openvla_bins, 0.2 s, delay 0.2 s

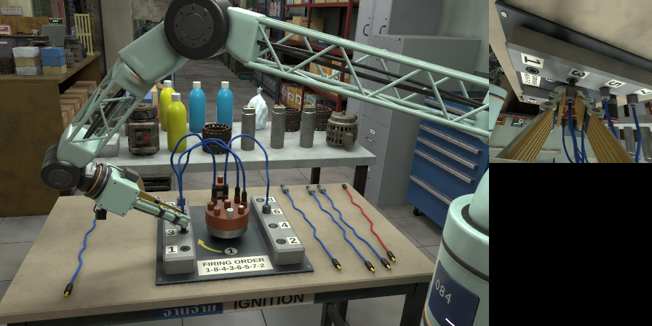R -183 152 1129, 72 43 55, -43 -34 83, 20. Base. Camera 655, 3 -94 -35

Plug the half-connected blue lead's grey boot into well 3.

129 134 131 127 127 130 0 128 128 128
